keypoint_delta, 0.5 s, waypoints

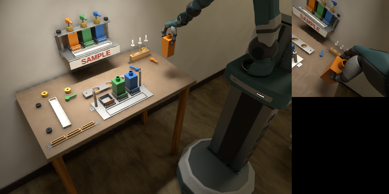R 139 623 1166, -10 99 -8, -62 0 79, 47, tips 15 13 125, 22 75 125, 4 76 125. Base. Camera 1720, 1 67 74, 100 -2 0

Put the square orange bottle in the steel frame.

R498500498492500512509500489t504541488i499472492m500485496 B590500500
